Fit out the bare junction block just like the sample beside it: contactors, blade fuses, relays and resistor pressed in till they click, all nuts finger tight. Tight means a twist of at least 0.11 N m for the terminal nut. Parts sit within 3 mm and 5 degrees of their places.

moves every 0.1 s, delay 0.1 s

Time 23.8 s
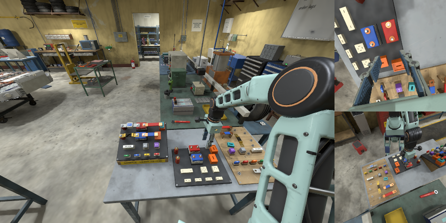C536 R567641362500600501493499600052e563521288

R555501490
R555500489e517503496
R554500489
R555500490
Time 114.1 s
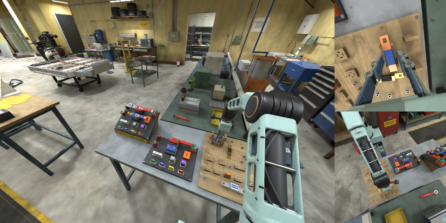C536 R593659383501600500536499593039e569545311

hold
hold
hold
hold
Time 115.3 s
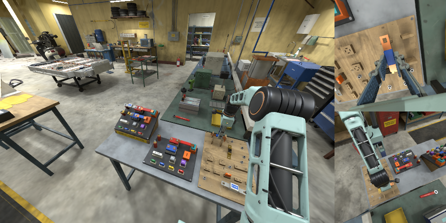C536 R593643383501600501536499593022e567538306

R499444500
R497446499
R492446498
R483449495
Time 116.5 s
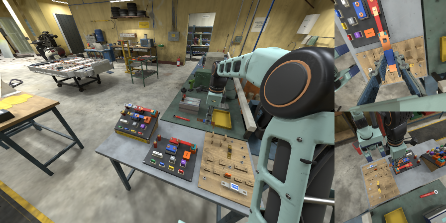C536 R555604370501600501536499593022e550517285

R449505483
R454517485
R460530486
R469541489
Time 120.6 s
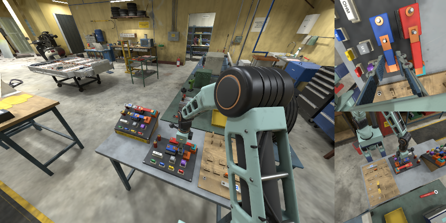C536 R523656360501600501536499593033e538525298

hold
hold
R500489500500501500500
R504479500499504501503
R522479502499513501500
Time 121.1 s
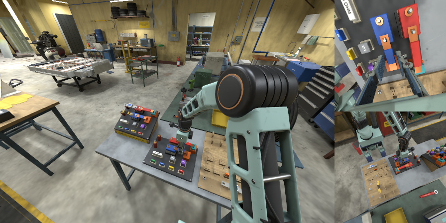C536 R524653360500600501537499593033e538524296

R541486504500522500500
R549494504500526500500
R552498504500527500500
R552500505500526500500
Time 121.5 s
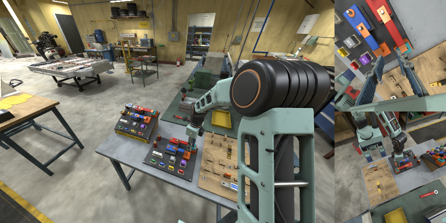C536 R544648361500600501569499573036e545522293

R552500505500526500500
R552500505499527500500
R552500504499527500500
R552500505500526499500
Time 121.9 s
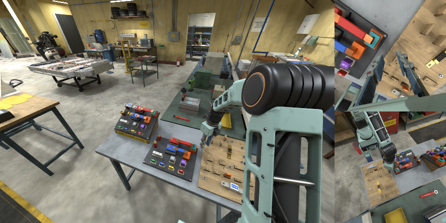C536 R567648363499600500592501539036e552524296

R552500504501526499500
R552501505500526499500
R551502505500526499500
R551506505500526499500
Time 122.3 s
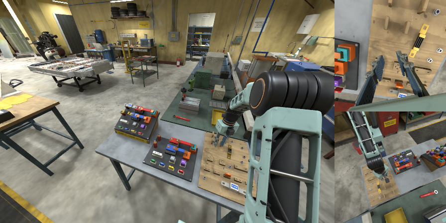C536 R587648365500600500600500506036e557527299

R549511504500526500500e515519515
R540521503501525500500
R529528503501522499500
R516525502500516499500
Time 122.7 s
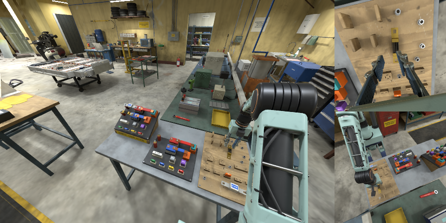C536 R606655367500600500594500467036e564535305

R506517501500509499500
R501509500501505499500
R500503499
hold
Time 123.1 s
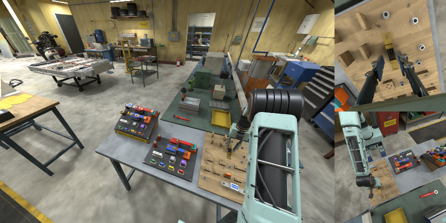C536 R609661367500600500589500455036e566541309

R500500500
R500501500
R501507500
R502513500500501500500
R502514500
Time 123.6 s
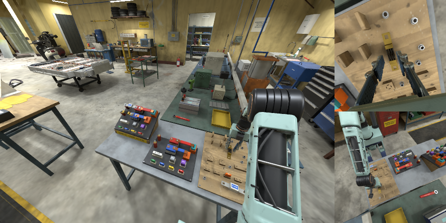C536 R609663367500600500589500455036e567542310

R501511500
R500507500
R500504500
hold
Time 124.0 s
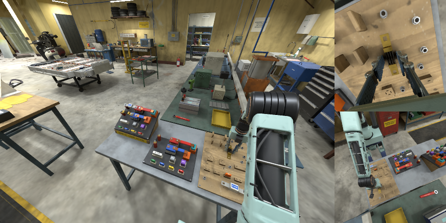C536 R609667367500600500589500454036e567544311

hold
R500500500500500500464
hold
hold
hold
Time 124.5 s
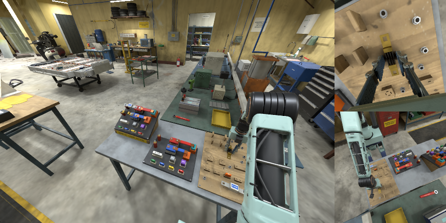C536 R610668367500600500589500454030e568544311

hold
hold
hold
hold
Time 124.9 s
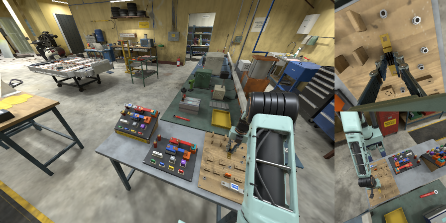C536 R610668367500600500589500454019e568544311

R500489500
R499476500500499500500
R491464501500494500500
R481461501500487500500
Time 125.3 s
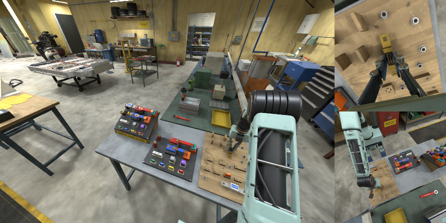C536 R609663367500600501589500455019e567541309

R467470502499483500500
R456482501499481500500
R450492502499480500500
R448495503500480501500
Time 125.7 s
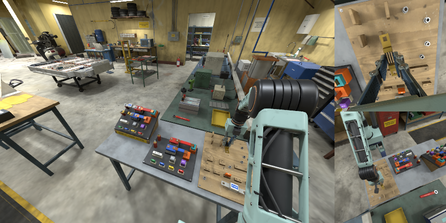C536 R596650367501600500597499477019e559532303

R447497503500479501500
R448498502500479500500
R448498502500480500500
R448497502499480501500
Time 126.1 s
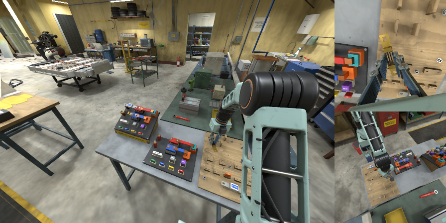C536 R573649369501600501600499508019e551528300

R448497503499480501500
R448498502500480500500
R447498502500480500500
R447497502500480501500
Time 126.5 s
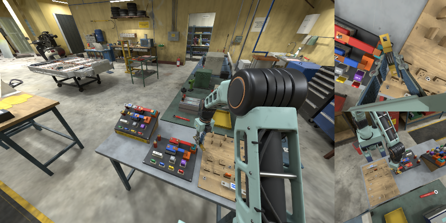C536 R547648369501600500591499542019e542526299

R449497503500480501500e481501501
R448497502500480501500
R447498502500480500500
R448498503501480500500
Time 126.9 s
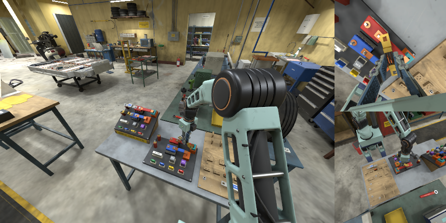C536 R527647370500600500577500564019e536526299

R448498502500479501500
R449497502500480501500
R452499503501481501500
R458502502501484500500
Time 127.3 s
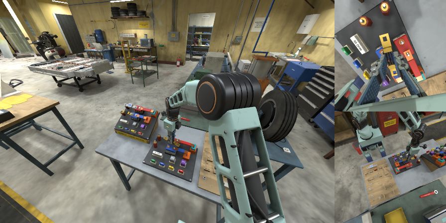C536 R502646372500600500550500586019e527530302

R471505501500488500500
R482507500500492501500
R493506501500496501500
R499504500
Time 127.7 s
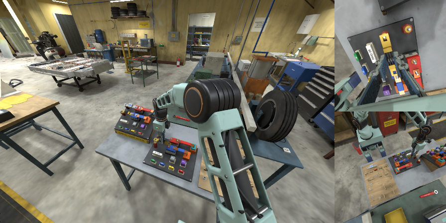C536 R491648372500600501536500593019e524533304

hold
hold
hold
hold
R500502500500500499500
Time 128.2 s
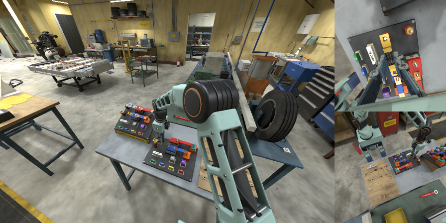C536 R491649372500600500535500594019e523533304

R500504500500500498500
R500504500
R500503500
R500504500
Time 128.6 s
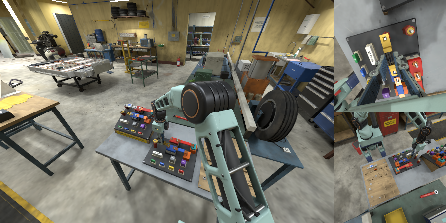C536 R491650372501600500535499594019e522534305

R500505500
hold
hold
hold
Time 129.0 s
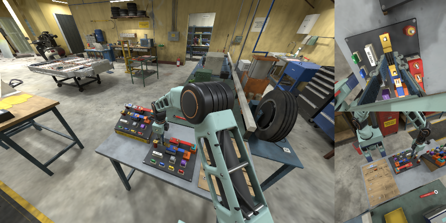C536 R491652372501600501535499594019e522535305

hold
R500503500
R500505500
R500506500
R500504500
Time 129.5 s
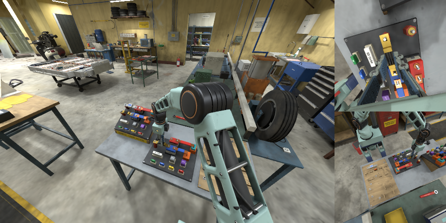C536 R491654372501600500535499594019e522536306

hold
hold
R500502499500500499511
hold
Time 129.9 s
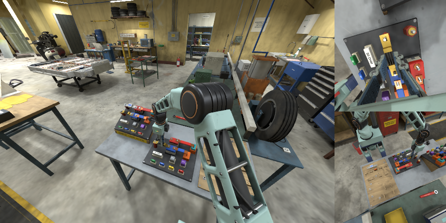C536 R491654372501600501535499594019e522536306

R500501500
hold
hold
hold
R500488500500502501500
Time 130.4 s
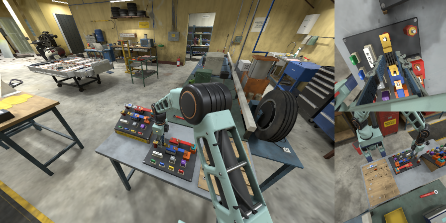C536 R491655372501600501535499594030e522536306

R504477497500506502516
R520476488500520501500
R536484477500534500500
R544492472500540500500
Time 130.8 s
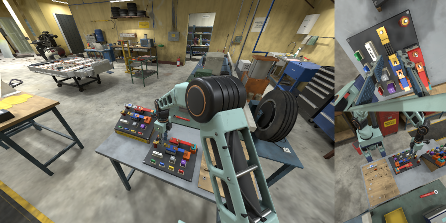C536 R496647369500600501554499584045e524531301

R546497471499541500500
R546500471499541500500
R546500471499541500500
R546500471499540500500
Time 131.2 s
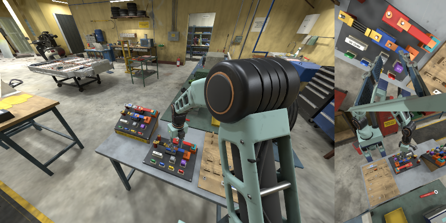C536 R516645356500600501593500537046e530520290

R547500471499541499500
R546500471499541499500
R546500470500540499500
R546500471500540500500
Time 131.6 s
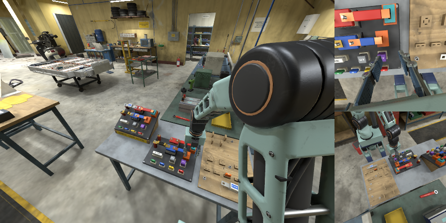C536 R537646343500600501597500475046e535515281

R546499471499540500500
R546500471499540499500
R546500471499540499500
R546500471499541500500
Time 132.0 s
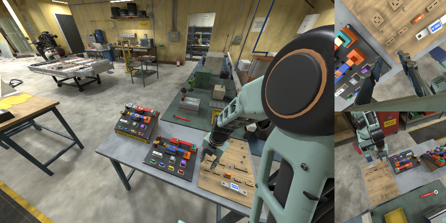C536 R560645328500600501558501419046e541511272

R546501471499540500500
R546504471499540499500e506500498
R544508472499540499500e505502505
R538517476499539499500e508506517
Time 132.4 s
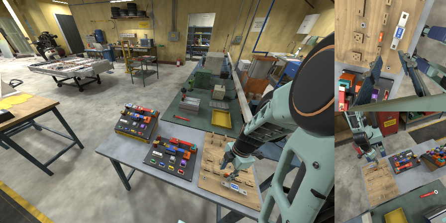C536 R577646317499600500508501400046e544510270

R531525480500535499500e510510525
R519524488500526499500
R508518495500516499500
R502510499500507499500
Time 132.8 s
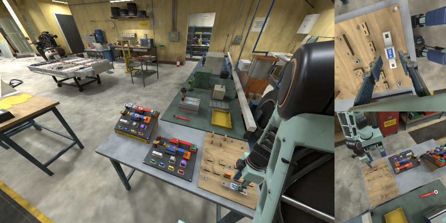C536 R588656310500600501463500407046e548514279

hold
hold
hold
R499509500
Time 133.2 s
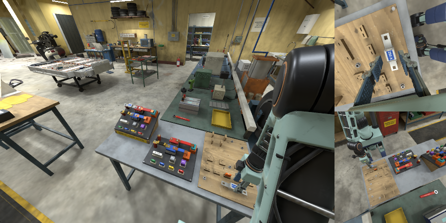C536 R589657310500600500459501409046e548515281

R500518500
R500519500
R500514500
R500509500500500500500
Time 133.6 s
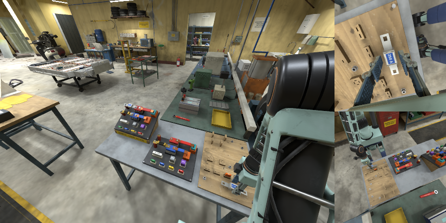C536 R589665310500600500459500409046e552518287

R500505500
hold
hold
R500500500500500500460
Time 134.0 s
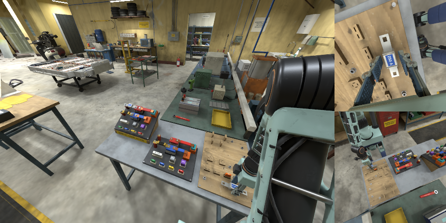C536 R589666310500600500459500409046e552519288

R500500500500500500460
R500500500500500500460
R500500500500500500464
hold
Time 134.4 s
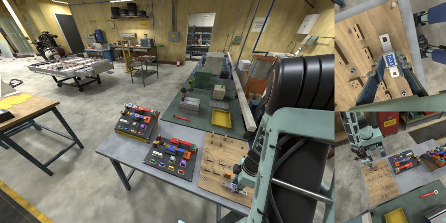C536 R589666310500600500459500409029e552519288

hold
hold
hold
R500487500
R500473500
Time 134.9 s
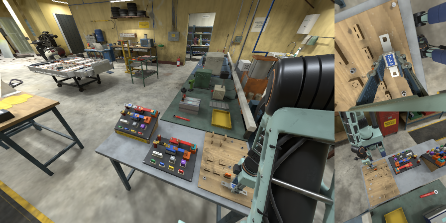C536 R589666310500600500459500409029e551518286

R499459500
R500449501500499500500
R499444501499493500500
R497445501499485500500
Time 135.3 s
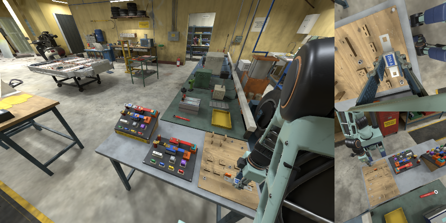C536 R589646310500600501461501408029e545509268

R492449507499476500500
R485452514499470500500
R474463523499467500500
R465475530499466501500
